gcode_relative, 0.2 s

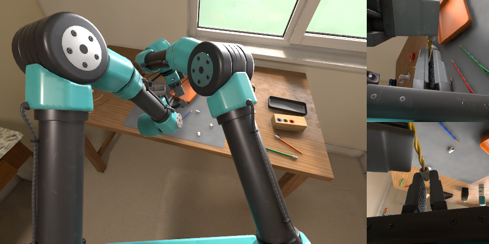R 684 -19 166, -19 -39 -90, 96 12 -26, 10. L 656 31 150, 93 -30 -22, -30 -27 -91, 4. Camera 48 -4 696, 66 -3 -75, -5 -100 0

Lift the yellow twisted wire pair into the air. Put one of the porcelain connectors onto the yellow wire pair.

T1 G91 G1 X0.0 Y0.0 Z0.0 A-0.2 B0.0 C0.0 S27.7
T2 G91 G1 X0.0 Y0.0 Z0.0 A0.0 B0.0 C0.0 S0.0
